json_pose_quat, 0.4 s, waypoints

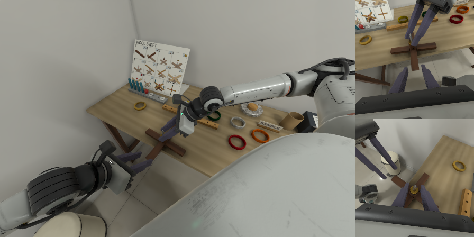R 430 -147 67, 37 52 -77, 81 -58 0, 40. L 377 -34 49, 29 -60 -75, -90 -43 0, 46. Base. Head -32 47. Camera 138 -42 490, 58 -36 -73, -52 -85 0
{"right": {"position": [0.430, -0.147, 0.067], "rotation": [0.155, -0.837, -0.429, -0.303], "gripper": 0.040}, "left": {"position": [0.377, -0.034, 0.049], "rotation": [0.190, 0.791, -0.497, 0.303], "gripper": 0.046}, "base": [0.000, 0.000, 0.000], "head": [-0.550, 0.818]}

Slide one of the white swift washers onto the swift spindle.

{"right": {"position": [0.414, -0.173, 0.106], "rotation": [0.154, -0.838, -0.425, -0.304]}, "left": {"rotation": [0.190, 0.791, -0.496, 0.303]}, "head": [-0.548, 0.818]}
